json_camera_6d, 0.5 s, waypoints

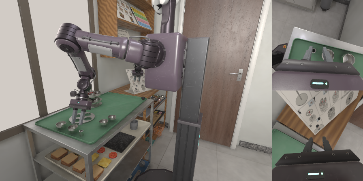R 10 -108 1475, -7 70 71, 99 -2 11, 34. L -322 173 761, -13 98 -17, -96 -9 26, 36. Base. Camera 464, 1 -96 -27
{"right": {"position": [0.010, -0.108, 1.475], "rotation": [-0.096, -0.713, 0.694, 0.993, -0.022, 0.115], "gripper": 0.034}, "left": {"position": [-0.322, 0.173, 0.761], "rotation": [-0.238, -0.202, -0.950, -0.962, -0.086, 0.259], "gripper": 0.036}, "base": [0.000, 0.000, 0.000]}

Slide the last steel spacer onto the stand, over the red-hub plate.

{"right": {"position": [0.010, -0.108, 1.474], "rotation": [-0.098, -0.713, 0.694, 0.993, -0.025, 0.115], "gripper": 0.034}, "left": {"position": [-0.304, 0.192, 0.769], "rotation": [-0.347, -0.270, -0.898, -0.913, -0.123, 0.390], "gripper": 0.036}, "base": [0.000, 0.000, 0.000]}
